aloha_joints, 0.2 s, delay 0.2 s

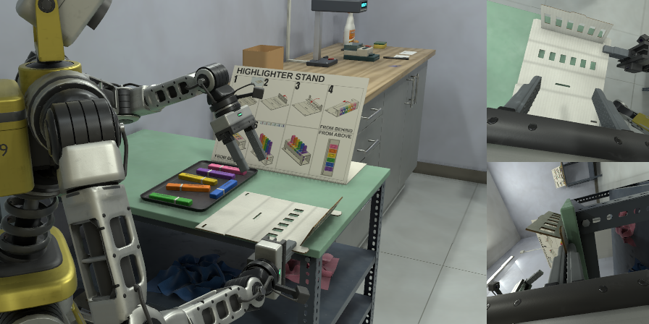R joints 1 27 -34 93 -5 12 117, 478 -76 852, 79 61 1, 0 1 -100, 2. L joints 56 41 -52 112 -113 82 7, 472 102 990, 31 -39 -87, -79 -62 0, 80. Torso joints 439. Base. Camera -81 -1064 1434, 39 86 -33, 91 -41 1
[0.980, 0.717, -0.907, 1.956, -1.967, 1.423, 0.114, 0.73, 0.022, 0.466, -0.594, 1.627, -0.080, 0.212, 2.049, 0.02, 0.439, 0.000, 0.000, 0.000]

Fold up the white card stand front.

[0.980, 0.717, -0.908, 1.955, -1.967, 1.423, 0.113, 0.73, 0.010, 0.456, -0.569, 1.646, -0.204, 0.203, 1.877, 0.00, 0.439, 0.000, 0.000, 0.000]
